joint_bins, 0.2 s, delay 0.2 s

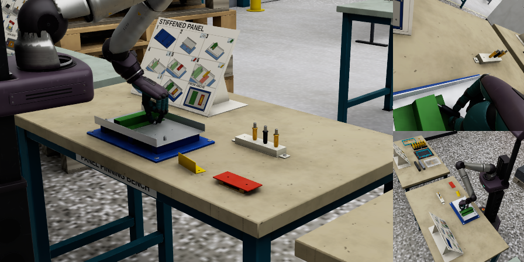R joints 6 74 51 115 67 -77 -28, 430 169 55, -2 3 -100, 79 -62 -3, 2, tips 15 34 125, 16 58 126, 6 44 73, -10 40 64, -22 39 58. Torso joints 851. Camera -414 -1499 653, 48 81 -32, 86 -51 -2

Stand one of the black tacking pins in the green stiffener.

130 123 133 130 132 127 125 0 128 128 128 128 128 128 128 128 128 128 128 128 128 128 128 128
